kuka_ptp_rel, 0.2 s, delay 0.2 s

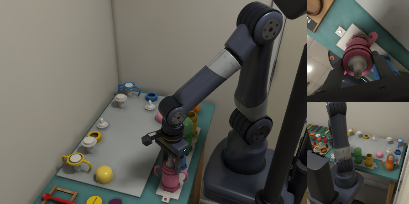R joints -48 11 115 0 53 163, 260 218 109, 1 0 -100, 90 -43 0, 56. Torso joints 478. Base. Camera -20 899 883, 37 -73 -58, -90 -44 -1

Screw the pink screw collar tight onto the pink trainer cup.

GRIP(66.4)
